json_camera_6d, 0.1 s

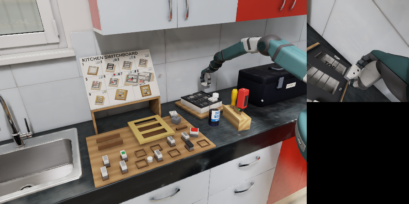R 372 -132 1430, 8 89 45, -39 -39 83, 40, tips 15 19 124, 21 73 126, 4 75 126. Base. Camera 652, -6 -91 -42
{"arm": {"position": [0.372, -0.132, 1.430], "rotation": [-0.916, 0.245, -0.319, -0.394, -0.387, 0.833], "gripper": 0.040, "thumb": [0.015, 0.019, 0.124], "index": [0.021, 0.073, 0.126], "middle": [0.004, 0.075, 0.126]}, "base": [0.000, 0.000, 0.000]}

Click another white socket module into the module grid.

{"arm": {"position": [0.326, -0.131, 1.436], "rotation": [-0.899, 0.254, -0.358, -0.433, -0.383, 0.816], "gripper": 0.026, "thumb": [0.017, 0.033, 0.122], "index": [0.020, 0.063, 0.124], "middle": [0.004, 0.071, 0.125]}, "base": [0.000, 0.000, 0.000]}
